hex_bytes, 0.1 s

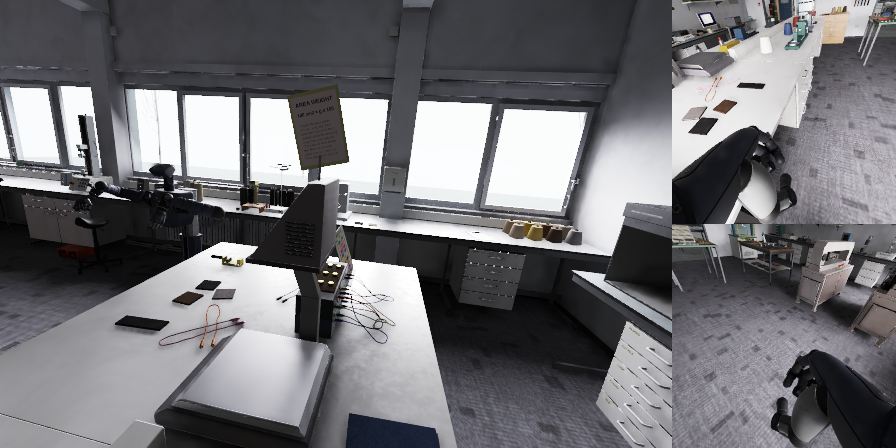R -1764 539 1944, 21 88 -43, -96 10 -26, 7, tips 18 31 106, 18 63 108, 7 43 74, -10 40 66, -21 39 59. L -1107 539 1641, -46 88 -12, -43 -10 90, 7, tips 17 -32 107, 18 -63 108, 6 -44 74, -10 -40 66, -22 -39 59. Base. Camera 761, 2 25 97, 100 -7 0

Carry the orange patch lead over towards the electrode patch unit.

800800800800800800EDD800800800800800800800800800800800800800800800800800800800800800EE380080080080080080080080080080080080080080080087C801825
